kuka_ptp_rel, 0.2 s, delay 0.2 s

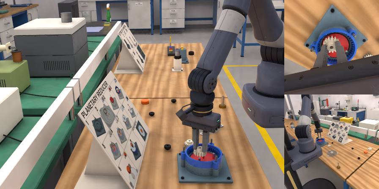R joints -42 49 93 0 38 -13, 384 295 102, 0 0 -100, 82 -58 0, 21. Torso joints 595. Base. Camera 526 1256 655, 4 -93 -36, -100 -3 -3

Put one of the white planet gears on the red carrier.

PTP_REL {A1 0.06, A2 -0.04, A3 0.04, A4 0.00, A5 0.00, A6 -0.05}
GRIP(10.4)
